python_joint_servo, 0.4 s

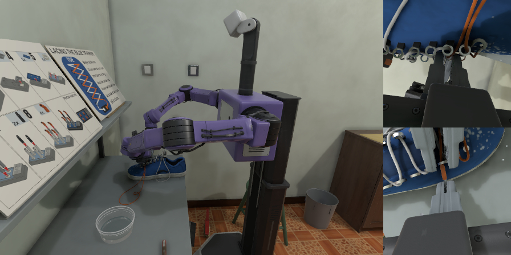R joints 97 52 69 108 -63 -65 -13, 486 -139 75, 5 34 -94, 99 -14 0, 2. L joints 95 18 61 80 -7 -49 119, 495 -88 93, -21 -75 -63, 98 -13 -17, 12. Torso joints 739. Base. Camera 379 862 567, -11 -94 -31, -99 10 2
right.servo_j([1.688, 0.907, 1.198, 1.889, -1.096, -1.140, -0.233])
right.gripper.move(0.002)
left.servo_j([1.659, 0.313, 1.068, 1.391, -0.124, -0.851, 2.077])
left.gripper.move(0.012)
torso.move(0.739)
base.move(0.000, 0.000, 0.000)

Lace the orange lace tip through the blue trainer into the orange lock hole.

right.servo_j([1.710, 1.038, 1.177, 1.925, -1.071, -1.180, -0.322])
right.gripper.move(0.000)
left.servo_j([1.671, 0.315, 1.069, 1.399, -0.122, -0.853, 2.086])
torso.move(0.733)
